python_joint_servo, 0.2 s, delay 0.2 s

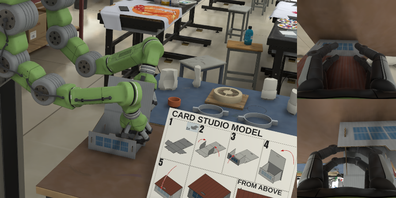R joints 11 -10 62 54 160 133 -44, 519 -161 60, 6 47 -88, -99 13 0, 0, tips 18 -7 130, 18 6 130, -18 6 130, -18 -7 130. L joints -14 6 37 77 149 150 -41, 494 -29 110, -7 -47 -88, 99 -13 -1, 40, tips 18 28 147, 18 -28 147, -18 -28 147, -18 28 147. Torso joints 739. Base. Camera 817 -1746 897, -15 91 -39, 98 19 7
right.servo_j([0.187, -0.180, 1.089, 0.936, 2.794, 2.323, -0.775])
right.gripper.move(0.000)
right.move_thumb(0.018, -0.007, 0.130)
right.move_index(0.018, 0.006, 0.130)
right.move_middle(-0.018, 0.006, 0.130)
right.move_ring(-0.018, -0.007, 0.130)
left.servo_j([-0.248, 0.111, 0.642, 1.345, 2.599, 2.617, -0.713])
left.gripper.move(0.040)
left.move_thumb(0.018, 0.028, 0.147)
left.move_index(0.018, -0.028, 0.147)
left.move_middle(-0.018, -0.028, 0.147)
left.move_ring(-0.018, 0.028, 0.147)
torso.move(0.739)
base.move(0.000, 0.000, 0.000)

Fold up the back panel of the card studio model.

right.servo_j([0.186, -0.182, 1.089, 0.939, 2.793, 2.321, -0.772])
right.move_thumb(0.018, 0.011, 0.115)
right.move_index(0.018, -0.023, 0.104)
right.move_middle(-0.018, -0.023, 0.105)
right.move_ring(-0.018, 0.022, 0.105)
left.servo_j([-0.404, 0.157, 0.576, 1.305, 2.495, 2.494, -0.573])
left.move_thumb(0.018, 0.027, 0.147)
left.move_index(0.018, -0.027, 0.147)
left.move_middle(-0.018, -0.027, 0.147)
left.move_ring(-0.018, 0.027, 0.147)
